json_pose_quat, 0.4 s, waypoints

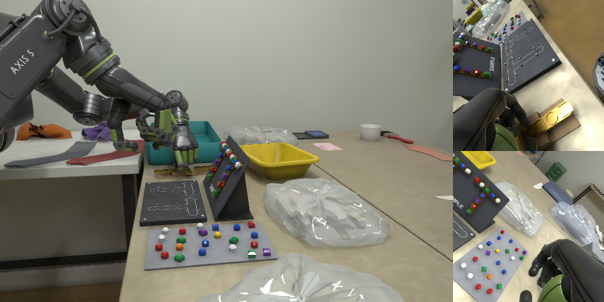R 383 -246 953, 0 -1 -100, 99 17 0, 11, tips 17 29 106, 18 65 107, 6 43 74, -10 40 66, -21 39 59. L 447 264 769, 0 0 -100, -14 99 0, 6, tips 17 -31 106, 18 -62 107, 6 -43 72, -10 -40 64, -21 -39 57. Base. Camera 420 -847 1098, 15 96 -23, 99 -15 0
{"right": {"position": [0.383, -0.246, 0.953], "rotation": [0.002, 0.645, 0.764, -0.003], "gripper": 0.011, "thumb": [0.017, 0.029, 0.106], "index": [0.018, 0.065, 0.107], "middle": [0.006, 0.043, 0.074], "ring": [-0.010, 0.040, 0.066], "little": [-0.021, 0.039, 0.059]}, "left": {"position": [0.447, 0.264, 0.769], "rotation": [0.001, 0.072, -0.997, -0.002], "gripper": 0.006, "thumb": [0.017, -0.031, 0.106], "index": [0.018, -0.062, 0.107], "middle": [0.006, -0.043, 0.072], "ring": [-0.010, -0.040, 0.064], "little": [-0.021, -0.039, 0.057]}, "base": [0.000, 0.000, 0.000]}

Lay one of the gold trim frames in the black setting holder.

{"right": {"position": [0.383, -0.245, 0.953], "rotation": [0.002, 0.644, 0.765, 0.000], "thumb": [0.018, 0.028, 0.106], "middle": [0.006, 0.043, 0.075]}, "left": {"position": [0.446, 0.263, 0.796], "rotation": [-0.002, 0.078, -0.997, -0.001], "gripper": 0.000, "thumb": [0.018, -0.034, 0.105], "index": [0.019, -0.057, 0.106], "middle": [0.006, -0.043, 0.067], "ring": [-0.010, -0.040, 0.059], "little": [-0.020, -0.040, 0.054]}}
